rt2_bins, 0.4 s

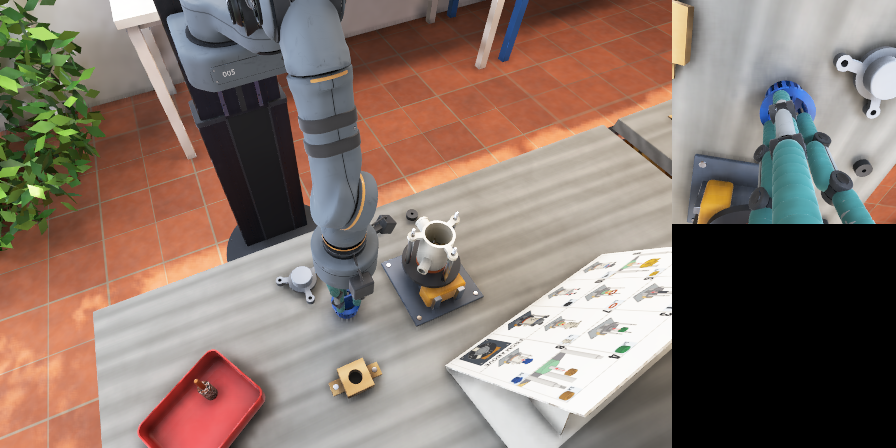R 594 31 889, 0 0 -100, -50 -86 0, 22. Base. Camera 894 -88 1581, -55 20 -81, 39 92 -4

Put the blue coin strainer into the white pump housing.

0 128 128 128 128 128 128 254 128 128 128
